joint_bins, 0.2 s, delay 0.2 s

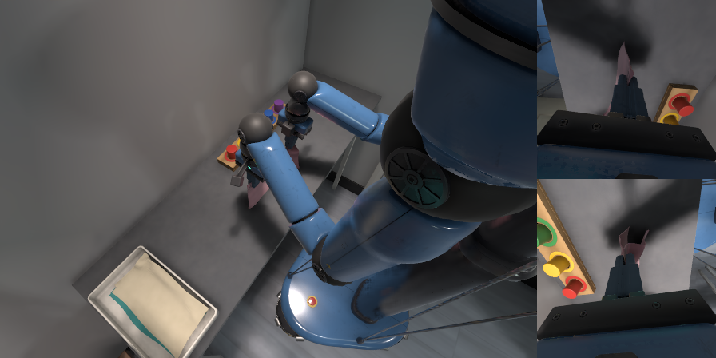R joints -22 -3 119 -2 -112 -66, 398 -95 119, 9 0 -100, -99 4 -9, 2. L joints -22 -2 118 -2 -111 -71, 405 93 119, 9 0 -100, 99 -4 9, 3. Torso joints 713. Base. Camera 124 408 748, 33 -46 -83, -82 -58 -1

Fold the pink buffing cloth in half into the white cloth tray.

125 127 139 123 127 128 4 125 127 140 123 127 128 5 128 128 128 128
